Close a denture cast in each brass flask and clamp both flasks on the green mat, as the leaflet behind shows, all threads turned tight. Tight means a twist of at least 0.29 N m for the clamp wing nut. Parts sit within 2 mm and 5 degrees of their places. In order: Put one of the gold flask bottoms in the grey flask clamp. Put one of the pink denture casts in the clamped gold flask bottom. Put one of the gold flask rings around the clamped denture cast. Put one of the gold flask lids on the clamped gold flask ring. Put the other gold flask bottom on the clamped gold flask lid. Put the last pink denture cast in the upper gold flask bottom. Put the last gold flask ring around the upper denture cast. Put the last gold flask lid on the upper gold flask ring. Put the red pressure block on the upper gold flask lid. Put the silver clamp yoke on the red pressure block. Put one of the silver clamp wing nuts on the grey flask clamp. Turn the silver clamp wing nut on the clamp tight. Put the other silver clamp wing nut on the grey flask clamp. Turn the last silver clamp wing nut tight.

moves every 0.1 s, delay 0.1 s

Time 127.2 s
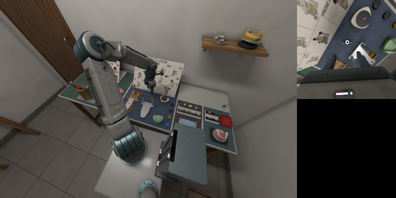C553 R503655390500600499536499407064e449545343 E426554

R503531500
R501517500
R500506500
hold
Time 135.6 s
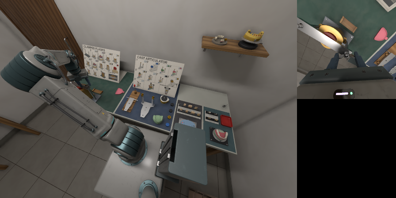C553 R379636385500600499597500525048e414546311 E426554

R499499500500529499500
R500497501
R503495507500502500500
R509496514
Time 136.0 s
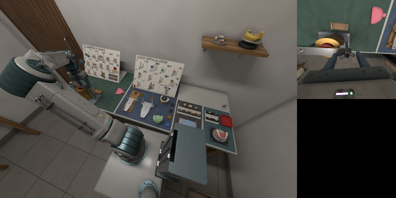C553 R379635386500600500598499482062e411548309 E426554

R520498515
R529499509
R533499496
R529500485e511484485
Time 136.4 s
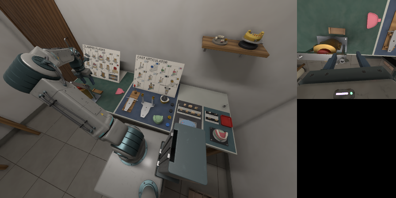C553 R386634391500600499598500481062e414547313 E426554

R516500474
R502501469
R486500473
R475500481
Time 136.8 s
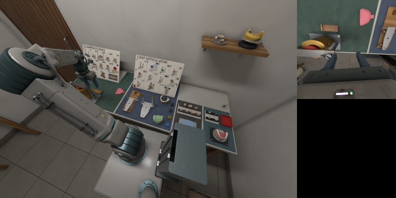C553 R394634382500600500598500481063e418540305 E426554

R469500498
R471501513
R481501525
R496501531
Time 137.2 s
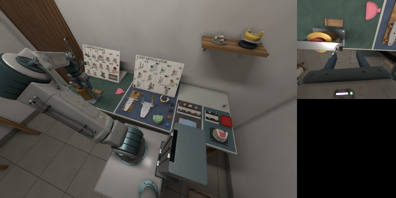C553 R383634380500600499598499481062e414543304 E426554

R514500528
R526500519
R531500502
R530500487e510484487
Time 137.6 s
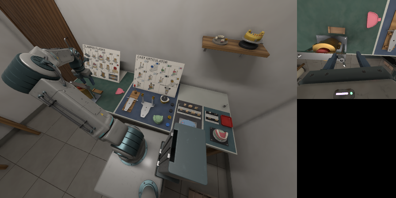C553 R386634390500600499598500481063e414546312 E426554

R518500474
R503500468
R487500472
R475501481
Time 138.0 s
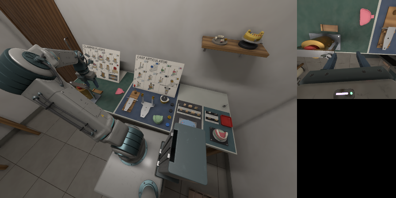C553 R393635382500600500598500481063e418540305 E426554

R469501498
R471501513
R482500525
R496500531
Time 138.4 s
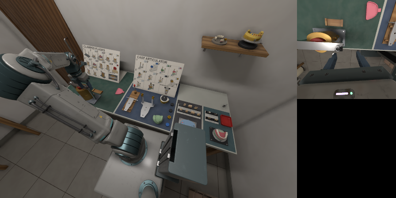C553 R382635380500600499598499481062e413543305 E426554

R514500528
R527501519
R532500501
R529500486
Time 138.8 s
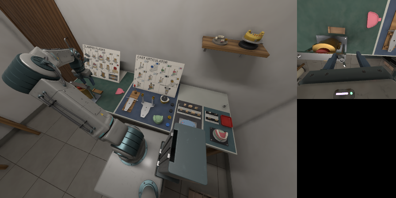C553 R386635390500600499598500481063e414547312 E426554

R517500474e508484478
R504500468e504487475
R486500472
R474500481
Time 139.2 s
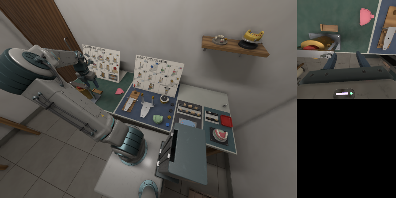C553 R394635382500600500598500481063e418540305 E426554

R469501498
R471501513
R483500526
R498500532
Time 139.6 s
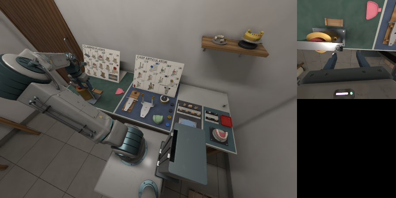C553 R382635380500600499598499481062e413544305 E426554

R515500528
R526500518
R531500501
R529500486
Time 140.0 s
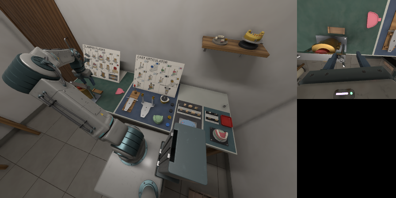C553 R387635390500600499598500481063e414547312 E426554

R517500474e508484478
R503500468e503487475
R485501472
R474500481
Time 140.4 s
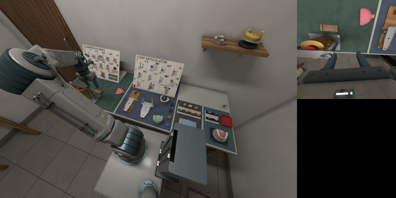C553 R394635381500600500598500481063e417540305 E426554

R469501499
R472501513
R485501522
R499500524
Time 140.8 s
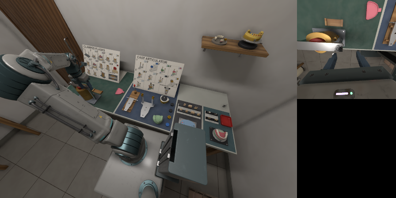C553 R383636380501600500598499481062e413544305 E426554

R504500517
R500500508
R492502500
R488503497
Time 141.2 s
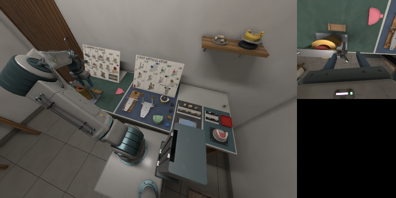C553 R382636386500600499598500481062e412547310 E426554

R491502497
hold
hold
hold
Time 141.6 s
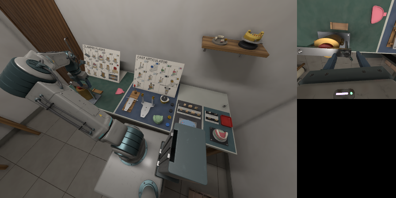C553 R379637385500600499598500481062e411548309 E426554

hold
R500500500500500500468
hold
hold
hold
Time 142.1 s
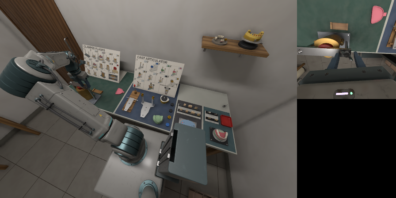C553 R379637385500600499598500481031e411548309 E426554

R500500500500503500500
R500500500500510500500
R500500500500522500500
R500500500500536500500e490508493
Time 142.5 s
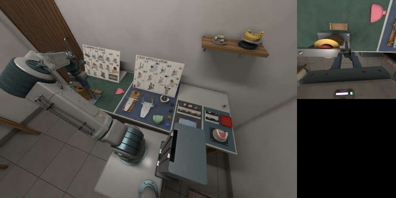C553 R379637385500600499597500475031e410548309 E426554

R499500499500546500497
R499500499500549500509
R499500500500549500500
R499500500500549500500
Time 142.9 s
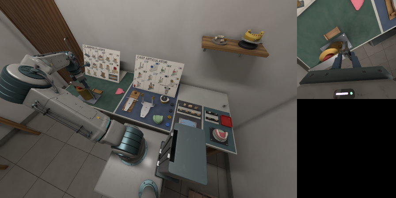C553 R379637385500600500564500423030e406552306 E426554

R499500500500549500500e488513493
R499500500500549500500
R499501500500543500500
R499501500500532500500
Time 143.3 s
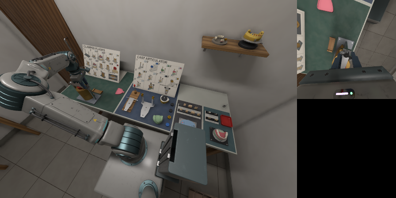C553 R379636385500600500497500400030e401557303 E426554

R499501500500520500500
hold
hold
hold
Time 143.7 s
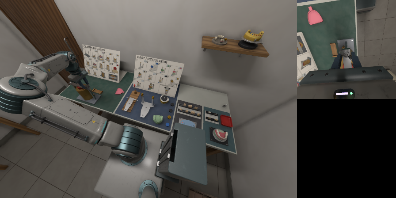C553 R379637385499600500465500406031e400559302 E426554

R499501500500519500500
R499501500500536500500
R499501500500528500500e493509497
hold
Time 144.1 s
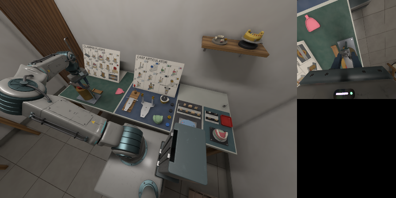C553 R379637385499600500442500418031e399560302 E426554

hold
hold
R500501500500516500500
R500501500500528500500
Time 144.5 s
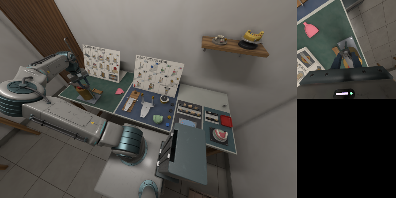C553 R379637385499600500436500423032e398562301 E426554

R500501500500522500500
hold
hold
hold
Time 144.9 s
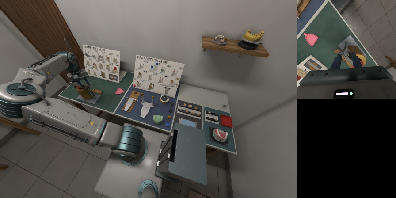C553 R379637385499600501419500441032e397563301 E426554

R500501500500504500510
hold
hold
hold
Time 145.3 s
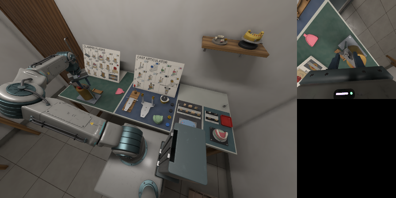C553 R379637385499600501418500443042e397563300 E426554

hold
hold
R501486500
R505475500
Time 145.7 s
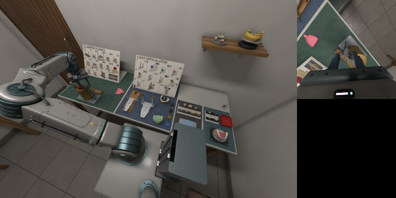C553 R379637385499600500417500444042e397563300 E426554

R523479500e508487497
R541491500499501500500e508487497
R550499500499502500500
R553502500
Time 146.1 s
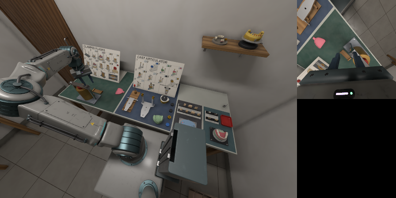C553 R391629385499600500417499445042e400558299 E426554

R553504499500501500500
R552504500500502499500
R552504500
R552504500500501500500e510491509
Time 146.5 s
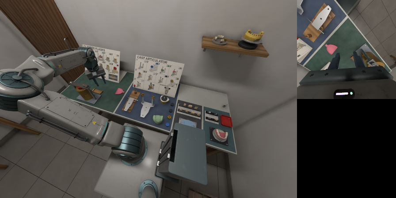C553 R413631385500600500415500447042e405551300 E426554

R553504500500501500500
R552504500500502500500
R552504500
R553504500500502499500
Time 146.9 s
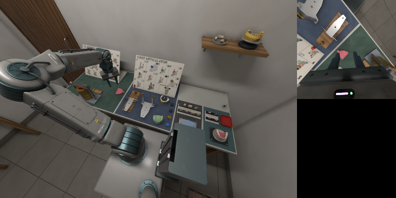C553 R436633385499600500414499448042e410547305 E426554

R552504500
R552504501500501500500
R552503500500501500500e517497522
R553503500500502499500
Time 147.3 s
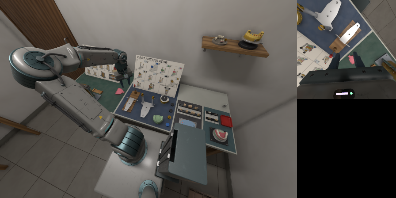C553 R459635386499600500414499450042e418544314 E426554

R551504500
R552504500500501500500
R553504500500502500500
R552503500
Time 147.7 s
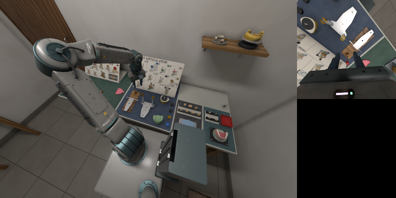C553 R482636386499600500412499452042e427542324 E426554

R551503500500501500500
R552504500501502500500
R553504501e528506527
R552503501500501499500
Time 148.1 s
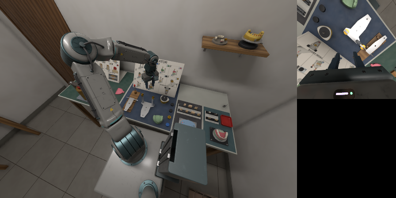C553 R504638386499600500411499454042e440542336 E426554

R551504500500501499500
R552504500500502500500
R552503500500502500500
R551503500
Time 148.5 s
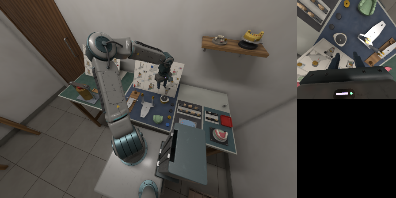C553 R527639386499600500410499456042e454546347 E426554

R542503500
R531502500500501500500
R516501500
R505500500
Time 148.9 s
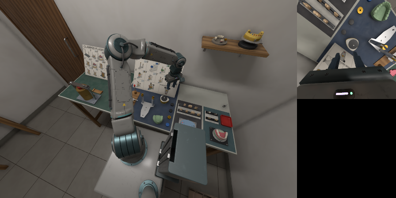C553 R543641386499600499410499457042e468550353 E426554

hold
hold
hold
B493500500
B479500500
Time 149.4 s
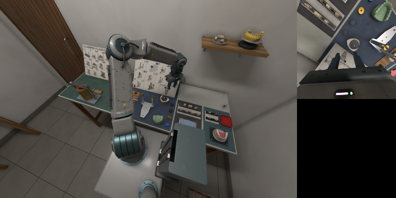C553 R544641386499600499410499457042e469550354 E426554

B464500500
B453500500
B445500500
B440500500
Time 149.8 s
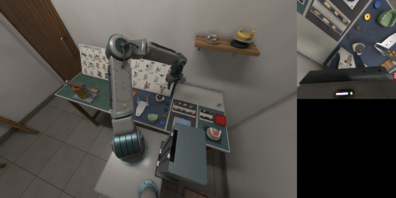C553 R544641386499600499410499457042e469550354 E426554

B440500500
B444500499
B451500500
B462500500
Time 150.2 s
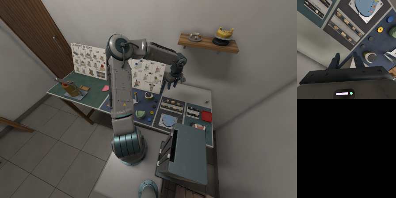C553 R543641386499600499410499457042e468550354 E426554

B476500500
B490500500
hold
hold
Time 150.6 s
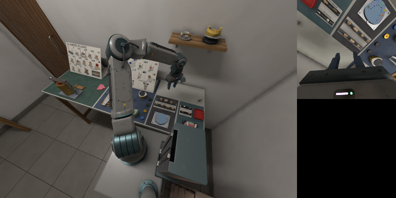C553 R543641386499600500410499457042e468550354 E426554

hold
hold
R511498493
R524496485500501500522
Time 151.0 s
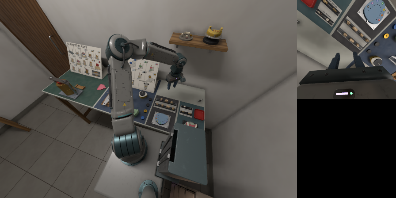C553 R543641386499600499410499457042e469550354 E426554

R535493477
R541492474500501500500
R543492473
R544494473500501500500
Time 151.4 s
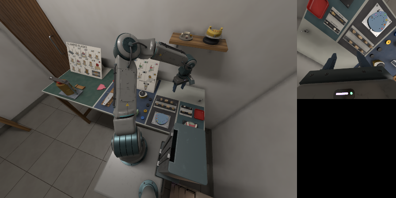C553 R557638377499600499409499458064e479549353 E426554

R545495474500502499500
R546497475e536509500
R547501479500501500500e539513501
R549506483501501500500e542516500
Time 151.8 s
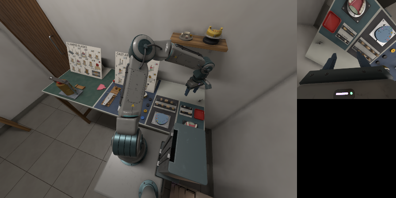C553 R577636366500600499408499460064e494551352 E426554

R548513491501501499500
R545521500500501499500
R537529512
R530535521
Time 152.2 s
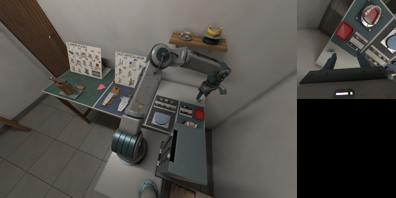C553 R597641362500600500408500461064e513560353 E426554

R525537527
R523535530500501499500
R521531534
R517527535
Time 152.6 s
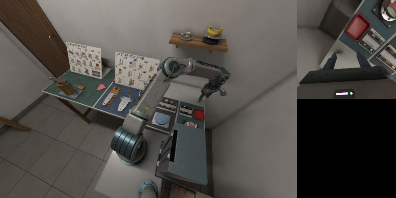C553 R609657372499600499407499462064e526577354 E426554

R510526524
R504524511
R500515504
hold
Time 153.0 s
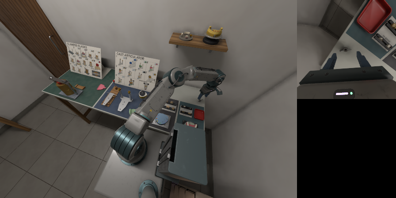C553 R614668382500600499407499462064e533589354 E426554

hold
hold
hold
R502512499
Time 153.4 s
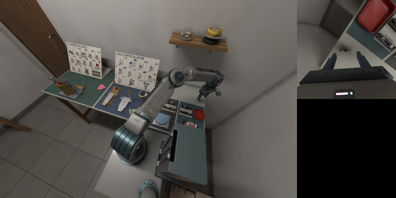C553 R614670382500600500407500462064e533590354 E426554

R503523499
R503526499
R501519500501500500500e501514502
R499511500e499508502
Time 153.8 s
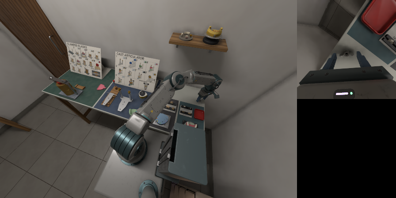C553 R615678382500600500407500463064e535594354 E426554

hold
hold
hold
R500500500500500500460
R500500500500500500460
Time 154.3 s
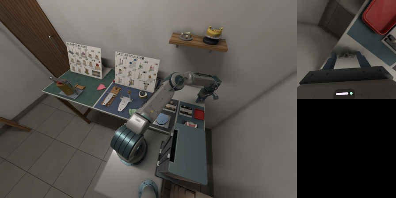C553 R614680382500600501407500463064e535596354 E426554

R500500500500500500460
R500500500500500500490
R500500500500500500490
R500500500500500500490
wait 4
R500486499
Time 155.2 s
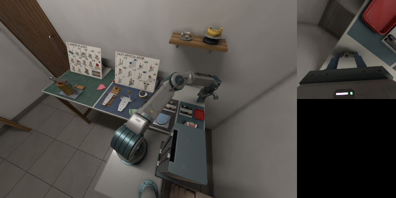C553 R615680382500600501407500463048e535597354 E426554

R500470498
R498457494
R494454488
R484461478500495500500
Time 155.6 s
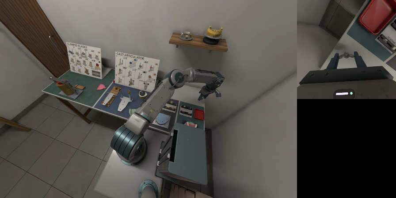C553 R614669381500600501407500463048e533589354 E426554

R473471470500490500500
R466474469499485500500e465459503
R463472472499482501500
R462471475499481501500
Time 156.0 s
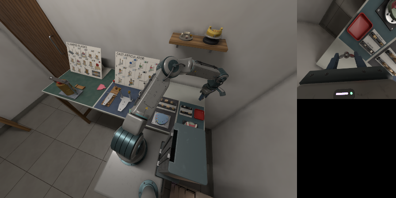C553 R605655370501600501413501451048e521571355 E426554

R461471477499480500500
R459472480499477500500
R457474484500474501500
R454477487500472501500
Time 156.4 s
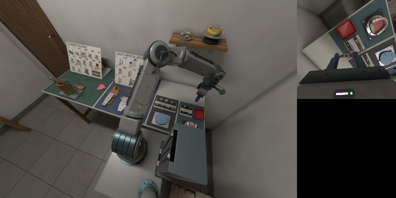C553 R588642360500600500432501427048e506553350 E426554

R451480491499470500500
R449482495499467500500
R449485498500465500500
R449487500500465500500e468472466
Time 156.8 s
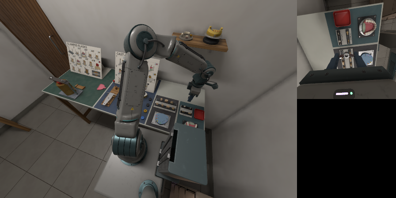C553 R567633356500600500470500404048e490536338 E426554

R448489502499464500500
R447492505499463500500
R448493506500463501500
R448494506500464501500
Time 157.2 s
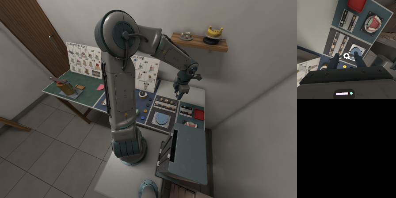C553 R545629357501600500524500403048e478525322 E426554

R448494507500463500500
R448494508500463500500
R448494508500463501500
R448495507500463501500
